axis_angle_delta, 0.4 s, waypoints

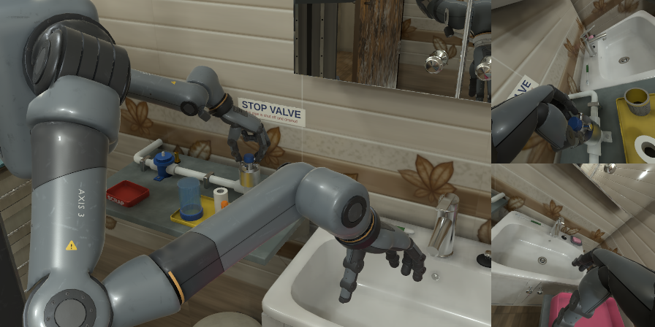R 389 -424 216, 1 1 -100, 100 0 1, 96, tips 17 -13 122, 29 106 123, 6 107 125, -18 107 121. L 567 183 125, 1 2 -100, -85 52 1, 32, tips 17 -22 124, 26 -71 125, 6 -71 124, -13 -40 66. Base. Camera -158 -917 819, 48 74 -48, 82 -57 -5

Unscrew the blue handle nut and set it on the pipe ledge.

right position: 0.0 0.0 0.0
left position: 0.2 0.1 0.1; rotation: -0.01 0.02 -1.00 37.5; gripper: 3.2; thumb: 0.0 0.0 0.0; index: 0.0 0.0 0.0; middle: 0.0 0.0 0.0; ring: 0.0 0.0 0.0
base: 0.0 0.0 0.0
